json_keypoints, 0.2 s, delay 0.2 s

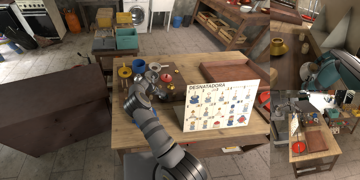R 561 -110 28, 33 -29 -90, -62 -78 2, 39, tips 13 5 105, 13 75 106, 5 37 62. Base. Head -6 49. Camera 18 151 741, 66 -7 -75, -10 -99 0
{"arm": {"points": [521.0, -75.8, 135.6, 579.3, -87.1, 27.3, 542.9, -133.1, 28.4], "thumb": [12.8, 4.7, 104.5], "index": [13.0, 75.2, 105.7], "middle": [5.2, 36.7, 62.2]}, "base": [0.0, 0.0, 0.000], "head": [-0.101, 0.852]}

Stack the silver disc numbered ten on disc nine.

{"arm": {"points": [521.0, -76.3, 141.3, 578.9, -88.0, 33.0, 543.4, -132.9, 34.0], "thumb": [12.9, 6.0, 104.5], "index": [13.0, 74.7, 105.7], "middle": [5.2, 36.7, 60.7]}, "base": [0.2, 0.1, 0.000]}
